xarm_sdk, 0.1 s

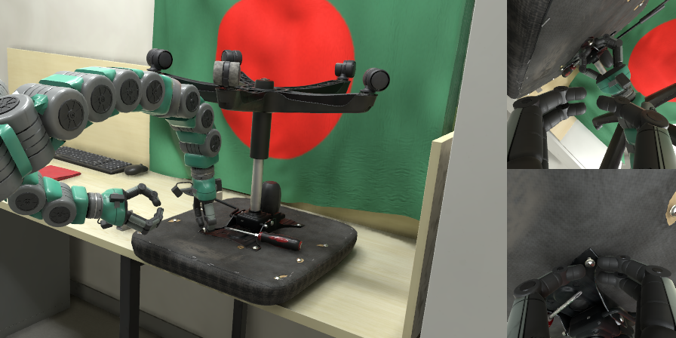R 818 -326 75, 13 -7 -99, 74 68 5, 14, tips 0 -16 129, 12 16 130, -12 14 130. L 682 -267 157, 75 -65 -13, 57 53 63, 12, tips 0 15 129, 12 -14 130, -12 -14 130. Camera -406 -931 591, 90 36 -25, 39 -92 7
right.set_servo_cartesian([817.8, -326.0, 75.1, 177.3, 7.8, 132.3])
right.set_gripper_position(97)
right.move_thumb(0.0, -16.5, 129.5)
right.move_index(11.5, 15.5, 130.4)
right.move_middle(-11.5, 14.5, 130.3)
left.set_servo_cartesian([682.2, -266.9, 157.0, 101.4, 50.3, 57.9])
left.set_gripper_position(83)
left.move_thumb(0.0, 15.3, 129.2)
left.move_index(11.5, -14.3, 130.2)
left.move_middle(-11.5, -13.9, 130.3)

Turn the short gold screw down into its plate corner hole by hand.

right.set_servo_cartesian([819.2, -322.6, 75.1, 181.8, 8.0, 164.4])
right.set_gripper_position(96)
right.move_thumb(0.0, -17.0, 129.5)
right.move_index(11.5, 15.6, 130.4)
right.move_middle(-11.5, 14.8, 130.5)
left.set_servo_cartesian([682.2, -267.0, 156.9, 101.3, 50.4, 57.8])
left.set_gripper_position(84)
left.move_thumb(0.0, 15.4, 129.2)
left.move_index(11.5, -14.4, 130.2)
left.move_middle(-11.5, -13.9, 130.2)
